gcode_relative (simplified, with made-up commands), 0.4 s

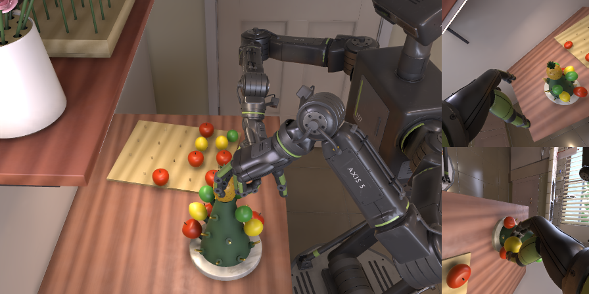R 431 8 150, 56 15 -81, -45 88 -15, 32, tips 16 21 124, 24 68 125, 6 67 125, -10 43 56, -22 42 51. L 471 280 362, 0 0 -100, -96 26 0, 96, tips 15 11 123, 24 -105 124, 6 -105 125, -10 -40 66, -21 -39 60. Base. Camera 623 878 1015, -11 -74 -66, -99 17 -2

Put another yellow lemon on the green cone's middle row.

T1 G91 G1 X-25.0 Y60.3 Z13.5 A-0.7 B-7.3 C13.6 S17.3
T2 G91 G1 X0.0 Y0.8 Z-0.2
